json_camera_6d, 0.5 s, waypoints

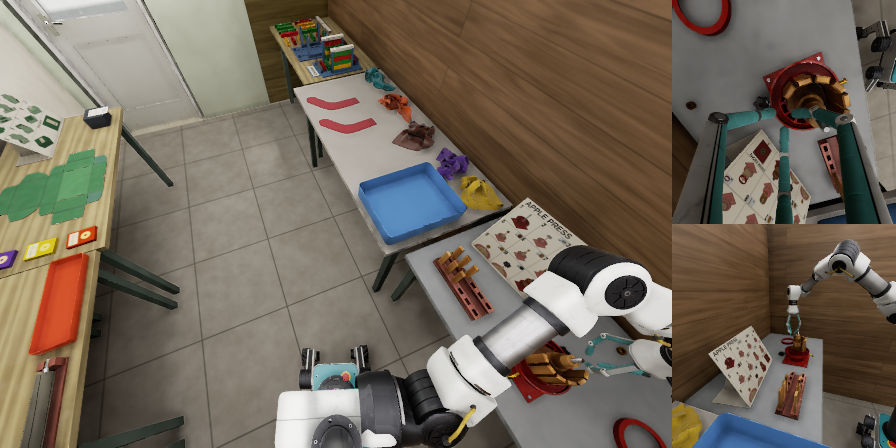R 777 412 723, 1 52 85, -86 -43 27, 27, tips 0 -21 200, 16 10 199, -16 10 199. Base. Camera 1049, -1 -52 -85
{"arm": {"position": [0.777, 0.412, 0.723], "rotation": [-0.503, 0.738, -0.449, -0.864, -0.426, 0.268], "gripper": 0.027, "thumb": [0.000, -0.021, 0.200], "index": [0.016, 0.010, 0.199], "middle": [-0.016, 0.010, 0.199]}, "base": [0.000, 0.000, 0.000]}

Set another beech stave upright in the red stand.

{"arm": {"position": [0.688, 0.274, 0.827], "rotation": [-0.012, 0.854, -0.520, -1.000, -0.007, 0.012], "gripper": 0.027, "thumb": [0.000, -0.020, 0.200], "index": [0.018, 0.010, 0.199], "middle": [-0.018, 0.010, 0.200]}, "base": [0.000, 0.000, 0.000]}
